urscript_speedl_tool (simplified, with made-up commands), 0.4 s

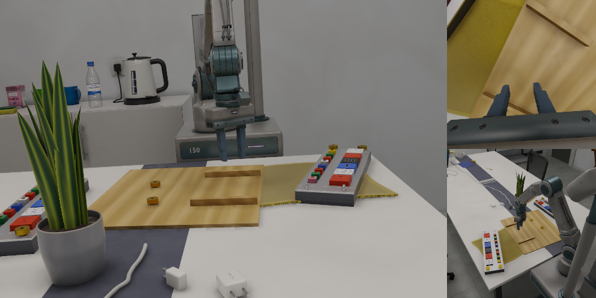R 4 265 1111, 1 100 0, -88 1 -47, 40. Base. Camera 355, -2 22 98, 100 7 0

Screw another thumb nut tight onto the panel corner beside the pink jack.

speedl(in_tool([-0.018, 0.236, 0.004, 0.00, -0.02, -0.92]), a=5)
rq_move(163)
set_base([0.000, 0.000, 0.000])
